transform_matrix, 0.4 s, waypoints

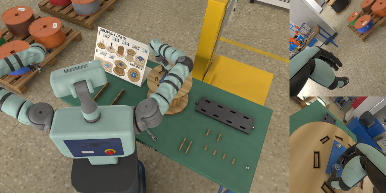R 467 -363 197, 0 0 -100, -75 -66 0, 11, tips 15 22 91, 14 56 92, 5 36 62. L 398 377 348, 0 0 -100, -41 -91 0, 27, tips 13 -20 104, 18 -59 105, 3 -59 105. Base. Camera -466 -208 1289, 57 -1 -82, -3 -100 -1
right matrix: 0.662 -0.750 0.004 0.467 -0.750 -0.662 0.000 -0.363 0.002 -0.003 -1.000 0.197; gripper: 0.011; thumb: 0.015 0.022 0.091; index: 0.014 0.056 0.092; middle: 0.005 0.036 0.062
left matrix: 0.913 -0.408 0.003 0.398 -0.408 -0.913 -0.001 0.377 0.003 0.000 -1.000 0.348; gripper: 0.027; thumb: 0.013 -0.020 0.104; index: 0.018 -0.059 0.105; middle: 0.003 -0.059 0.105
base: 0.000 0.000 0.000

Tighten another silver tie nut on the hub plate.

right matrix: 0.999 0.055 0.001 0.467 0.055 -0.999 -0.001 -0.364 0.001 0.001 -1.000 0.197; thumb: 0.015 0.023 0.091; middle: 0.005 0.037 0.062
left matrix: 0.913 -0.409 0.003 0.398 -0.409 -0.913 -0.001 0.377 0.003 0.000 -1.000 0.348
